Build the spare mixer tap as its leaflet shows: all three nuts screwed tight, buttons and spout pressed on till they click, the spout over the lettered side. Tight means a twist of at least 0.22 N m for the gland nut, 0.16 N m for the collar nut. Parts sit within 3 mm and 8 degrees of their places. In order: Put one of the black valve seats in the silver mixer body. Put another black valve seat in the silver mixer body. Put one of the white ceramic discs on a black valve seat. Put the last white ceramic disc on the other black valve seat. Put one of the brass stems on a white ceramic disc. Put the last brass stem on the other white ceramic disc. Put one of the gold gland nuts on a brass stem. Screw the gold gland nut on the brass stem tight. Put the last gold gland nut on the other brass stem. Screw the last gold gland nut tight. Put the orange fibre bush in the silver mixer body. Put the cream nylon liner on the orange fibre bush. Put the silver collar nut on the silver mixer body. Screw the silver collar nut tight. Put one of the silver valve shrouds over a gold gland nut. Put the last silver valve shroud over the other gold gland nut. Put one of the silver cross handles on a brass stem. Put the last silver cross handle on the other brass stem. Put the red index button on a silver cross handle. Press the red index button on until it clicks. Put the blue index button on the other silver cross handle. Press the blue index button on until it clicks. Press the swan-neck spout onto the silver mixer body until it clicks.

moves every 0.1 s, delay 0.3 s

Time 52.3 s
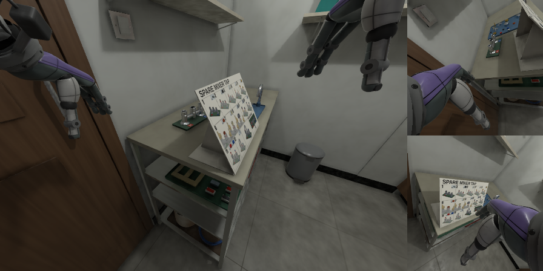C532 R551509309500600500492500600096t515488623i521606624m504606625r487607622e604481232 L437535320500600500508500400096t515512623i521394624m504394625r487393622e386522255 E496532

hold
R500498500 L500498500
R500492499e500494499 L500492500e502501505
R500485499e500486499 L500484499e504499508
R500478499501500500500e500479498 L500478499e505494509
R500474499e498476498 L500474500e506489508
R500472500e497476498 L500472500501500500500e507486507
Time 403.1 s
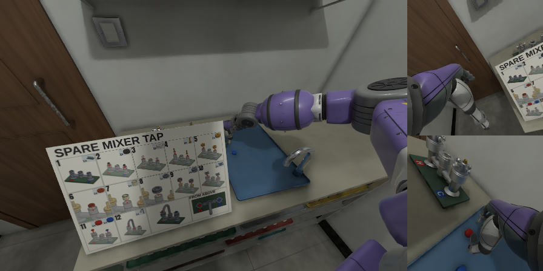C541 R523615371500600500443500582017t517525606i517569608m506544574r490540566e590534309 L401542272500600500541500409096t515512623i521394624m504394625r487393622e381532191 E476541

R500516498
R500515499
R500511500
R500508500
hold
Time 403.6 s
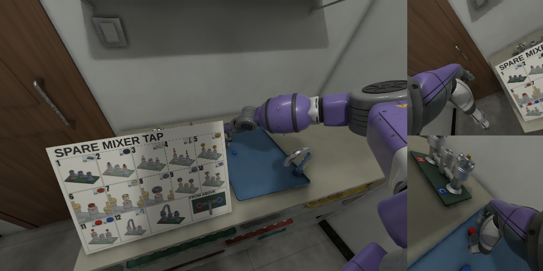C541 R522619370500600500443500582017t517525606i517569608m506544574r490540566e589536309 L401542272500600500541500409096t515512623i521394624m504394625r487393622e381532191 E476541

hold
hold
Rt501505500i500495500
hold
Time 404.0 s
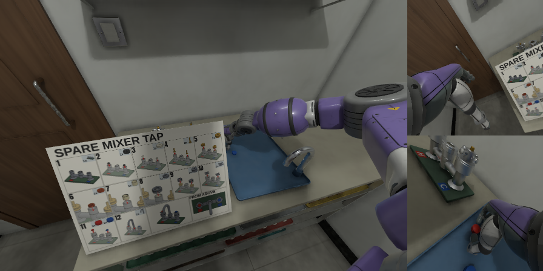C541 R522622370500600500443500582017t517525606i517569608m506544574r490540566e588537310 L401542272500600500541500409096t515512623i521394624m504394625r487393622e381532191 E476541

Ri501495500
Ri500495500
Rt500501500i501495500
Rt500498500i500499499
Rt500501499i500498498m500500498r500500498
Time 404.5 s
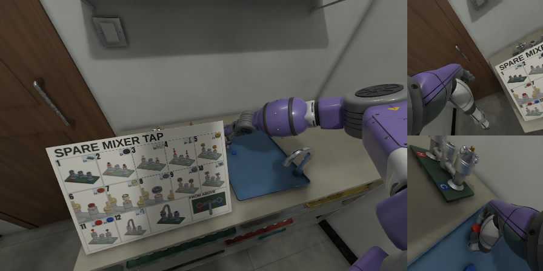C541 R522622370500600500443500582010t517529606i518565608m506544574r490540566e588537310 L401542272500600500541500409096t515512623i521394624m504394625r487393622e381532191 E476541

Rm500500497r500500497
Rt500504499i500497499m500500497r500500497
Rm500500497r500500497
Rm500500497r500500497
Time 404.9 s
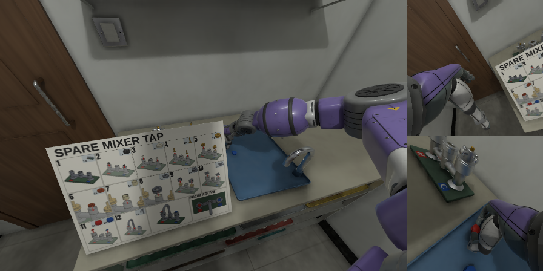C541 R522622370500600500443500582010t517528606i518562607m506544574r490540566e588537310 L401542272500600500541500409096t515512623i521394624m504394625r487393622e381532191 E476541

Ri500496499m500500497r500500497
Ri501496499m500500497r500501498
R500498500m500500497r500501498
R500494500
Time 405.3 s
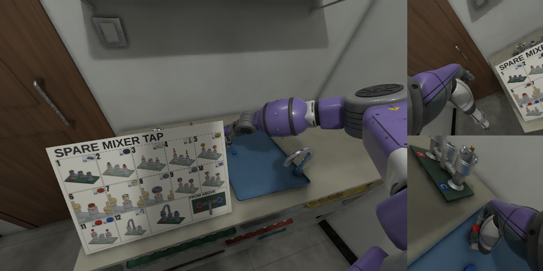C541 R522622370500600500443500582008t517530606i518563608m507544569r490540561e588537310 L401542272500600500541500409096t515512623i521394624m504394625r487393622e381532191 E476541

R498484500500499500500
R496471500500498500500
R488461500500497500500e503482498
R478455499500495500500e495480503
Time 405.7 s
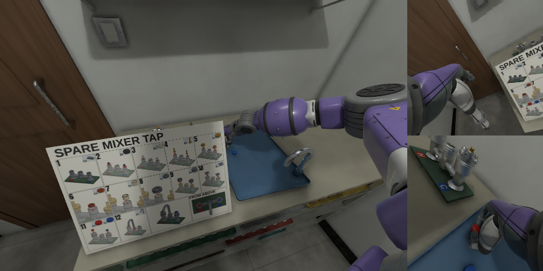C541 R522621370500600500443500582008t517531606i518563608m507544566r490541559e588537310 L401542272500600500541500409096t515512623i521394624m504394625r487393622e381532191 E476541

R467454499500493500500e488481507
R461457499500493500500e480482511
R456462499500494500500
R454465499499494500500
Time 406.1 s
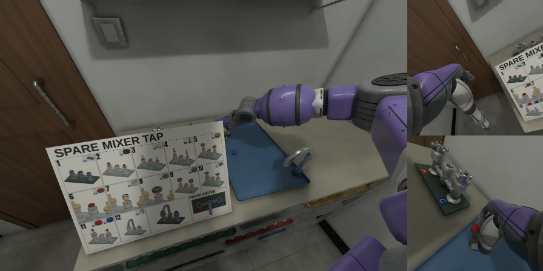C541 R518607370500600500440500580008t517531606i518563608m507544565r490541558e589531310 L401543272500600500541500409096t515512623i521394624m504394625r487393622e381532191 E476541

R451469499499494500500
R449474499500494500500
R445479498500494500500e458488512
R445486498500494500500e454491511
